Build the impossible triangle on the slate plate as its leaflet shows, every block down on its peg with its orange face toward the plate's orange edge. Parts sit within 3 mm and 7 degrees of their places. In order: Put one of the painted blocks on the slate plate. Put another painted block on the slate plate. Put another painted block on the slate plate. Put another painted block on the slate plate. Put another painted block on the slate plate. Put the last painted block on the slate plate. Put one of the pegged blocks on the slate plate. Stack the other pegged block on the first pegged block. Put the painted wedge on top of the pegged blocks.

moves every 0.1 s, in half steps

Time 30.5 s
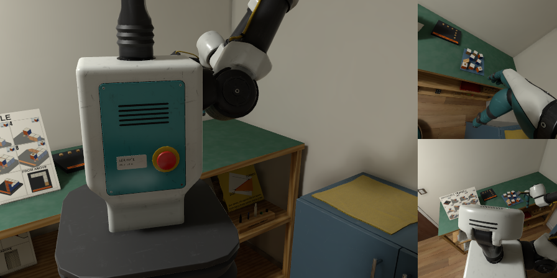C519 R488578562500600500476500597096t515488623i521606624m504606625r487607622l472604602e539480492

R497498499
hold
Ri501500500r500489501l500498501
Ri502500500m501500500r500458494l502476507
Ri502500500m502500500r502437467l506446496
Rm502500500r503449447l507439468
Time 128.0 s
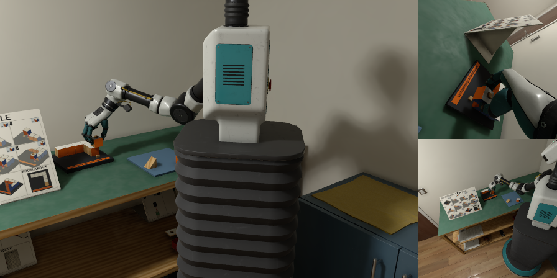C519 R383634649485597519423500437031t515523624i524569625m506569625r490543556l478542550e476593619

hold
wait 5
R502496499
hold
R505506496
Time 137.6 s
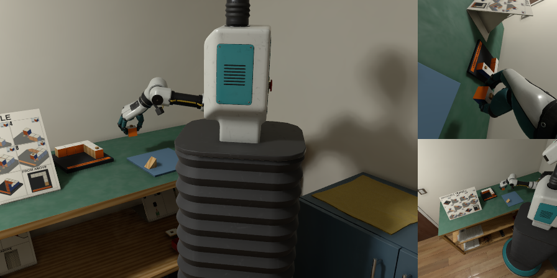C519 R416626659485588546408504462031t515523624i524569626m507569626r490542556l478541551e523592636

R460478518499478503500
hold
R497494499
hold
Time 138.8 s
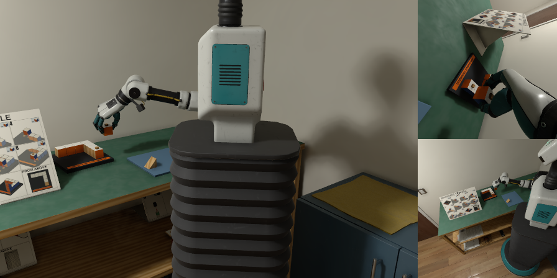C519 R394623652475588541416502446031t515523624i524569626m507569626r490543556l478541551e502591636

B518506536
B508503517
hold
hold
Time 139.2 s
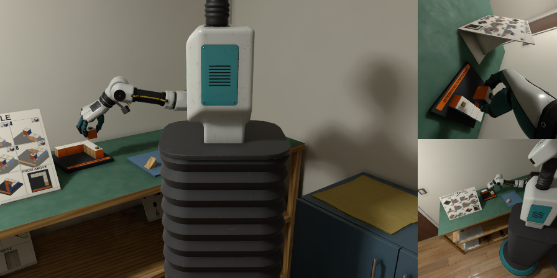C519 R381623643473588540420503440031t515523624i524569626m507569626r490543556l478541551e491590635

hold
hold
hold
hold
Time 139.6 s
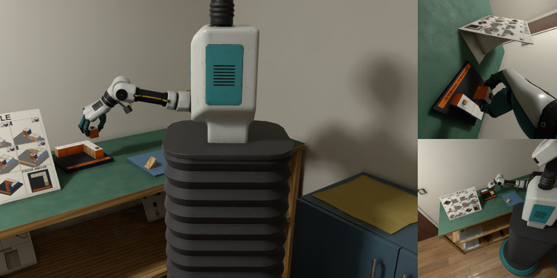C519 R382623643473588540420502440031t515523624i524569626m507569626r490543556l478541551e491591634

hold
hold
hold
hold
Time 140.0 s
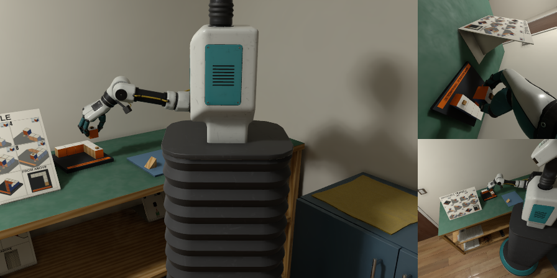C519 R382623643473588540420502440031t515523624i524569626m507569626r490543556l478541551e491591634

R502506505500498500500
R504518514498496501500
R509532525498494501500
R511536528496494502500
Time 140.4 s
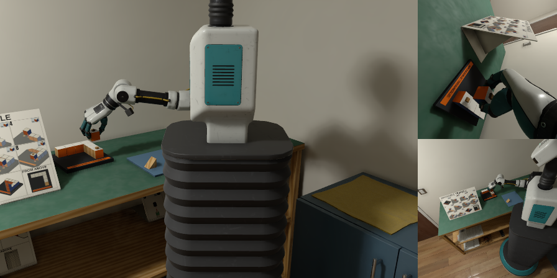C519 R383628646472588538421502438031t515523624i524569626m507569626r490543556l478541551e492589636

R511530524498494501500
R506518513498496501500
R503508503
R502502499
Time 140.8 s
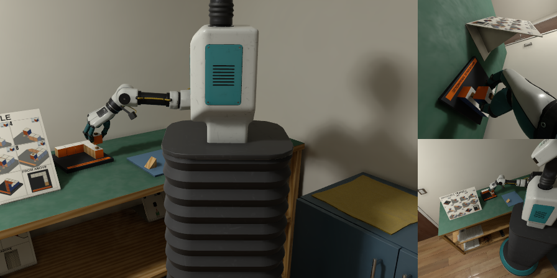C519 R384632649470588536423500436031t515523624i524569626m507569626r490543556l478541551e494588637

hold
hold
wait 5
R503496497
hold
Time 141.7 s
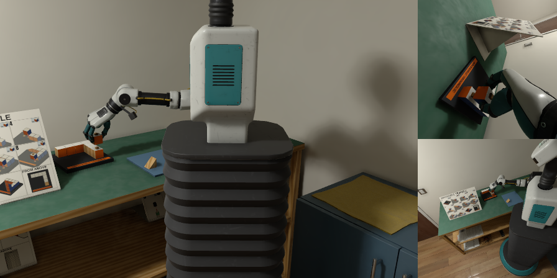C519 R384632649471588536423500436031t515523624i524569626m507569626r490543556l478541551e494588637

hold
hold
R499496498
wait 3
R499506498497500499500
R497514497
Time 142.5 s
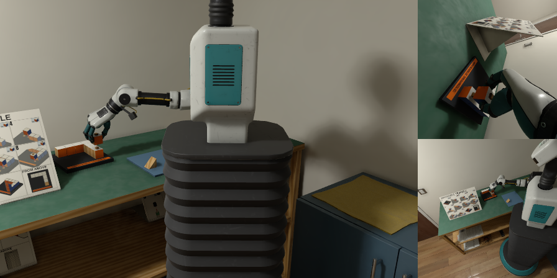C519 R384633649471589535423500436031t515523624i524569626m507569626r490543556l478541551e494588637

R497516497497498499500
R499512498
R499510498
R501508497
